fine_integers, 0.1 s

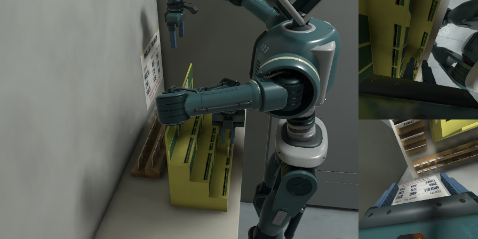R 499 -261 347, -1 0 -100, 0 100 0, 110. L 223 95 123, 0 0 -100, -99 -11 0, 20. Base. Camera 68 1135 922, 25 -79 -56, -96 -27 -6
49903,-26146,34716,3,-31346,-43,11000,22301,9477,12313,-23402,20933,23,1974,0,0,0

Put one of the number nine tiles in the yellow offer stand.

49906,-26125,34716,3,-31345,-43,11000,24369,9496,16801,-25818,17856,-4,1974,-18,-18,0
